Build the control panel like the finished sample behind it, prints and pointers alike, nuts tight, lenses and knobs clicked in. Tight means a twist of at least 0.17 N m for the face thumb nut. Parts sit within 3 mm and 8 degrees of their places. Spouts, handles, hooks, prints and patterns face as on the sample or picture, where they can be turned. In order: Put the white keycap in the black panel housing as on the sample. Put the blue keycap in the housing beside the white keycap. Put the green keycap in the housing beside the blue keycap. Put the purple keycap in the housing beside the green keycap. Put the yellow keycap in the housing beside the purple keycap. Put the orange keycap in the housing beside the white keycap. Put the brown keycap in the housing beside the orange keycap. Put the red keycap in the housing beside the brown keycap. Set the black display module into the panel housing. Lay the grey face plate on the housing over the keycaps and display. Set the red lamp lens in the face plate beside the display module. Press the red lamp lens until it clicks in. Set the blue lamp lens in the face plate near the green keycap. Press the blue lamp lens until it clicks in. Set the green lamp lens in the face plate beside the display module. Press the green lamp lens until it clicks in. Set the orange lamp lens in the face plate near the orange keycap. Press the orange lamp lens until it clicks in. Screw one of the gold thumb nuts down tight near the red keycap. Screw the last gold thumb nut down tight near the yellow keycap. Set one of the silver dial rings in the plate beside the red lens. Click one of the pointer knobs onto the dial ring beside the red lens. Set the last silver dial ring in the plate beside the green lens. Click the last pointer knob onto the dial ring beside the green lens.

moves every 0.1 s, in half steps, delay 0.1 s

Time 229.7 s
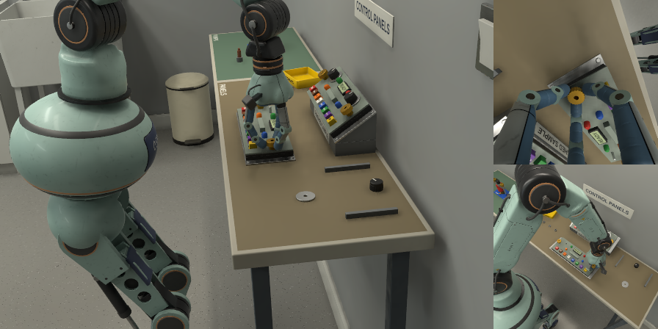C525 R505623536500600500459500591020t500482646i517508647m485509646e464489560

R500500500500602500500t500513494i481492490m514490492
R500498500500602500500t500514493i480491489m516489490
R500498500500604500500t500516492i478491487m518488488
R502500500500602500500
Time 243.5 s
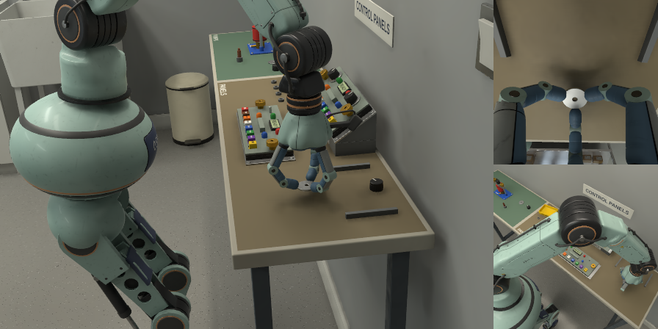C525 R519628491500600500461500408029t500477632i519511632m480511632e472508536

hold
R500498502
R498490508
R496480520
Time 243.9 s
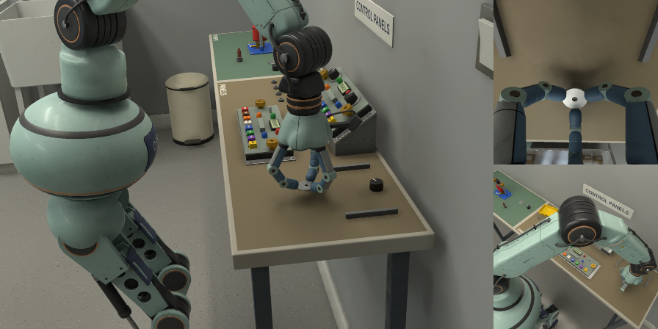C525 R519627491500600500461500408028t500477633i519511632m480511632e472507537

R490464549500502500500
R486450581
R482458613500502500500
R480478631502502500500t500507496i493493495m508495495
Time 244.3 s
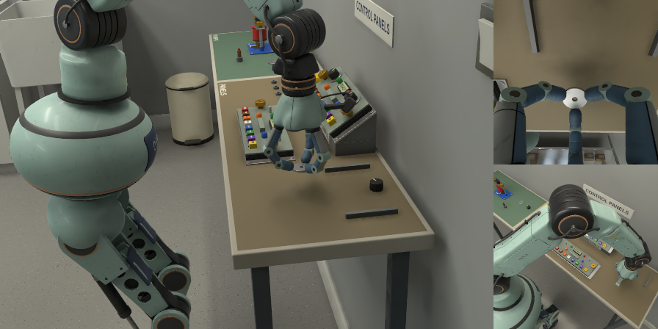C525 R517619504500600499460499409028t500477633i519511632m480511632e467496548

R478492640502504500500
R477500638
R480512622502502500500
R485522595502502500500
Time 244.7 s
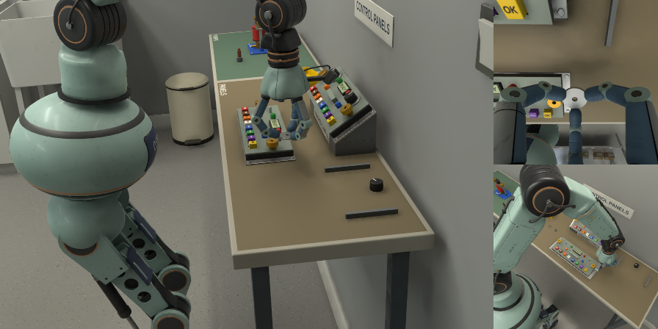C525 R512618534500600499458499409028t500477633i519511632m480511632e463488562

R490524561
R494518529
R498510510
R500502502
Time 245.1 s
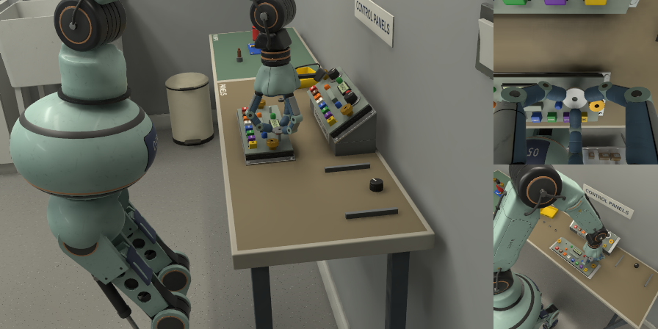C525 R510622545500600500457500410028t500477633i519511632m480511632e465488565

hold
R500500500
hold
R500506500
R500510500
